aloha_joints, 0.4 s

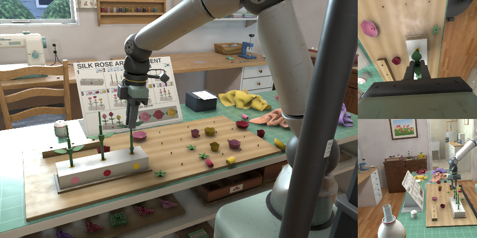R joints -52 19 -19 103 15 56 116, 425 317 167, 0 14 -99, -100 0 0, 15. Torso joints 441. Camera -359 564 526, 82 -43 -39, -45 -89 3
[-0.909, 0.326, -0.328, 1.800, 0.264, 0.973, 2.026, 0.14, 0.441]

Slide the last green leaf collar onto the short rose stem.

[-0.898, 0.359, -0.317, 1.840, 0.285, 0.903, 2.002, 0.12, 0.441]
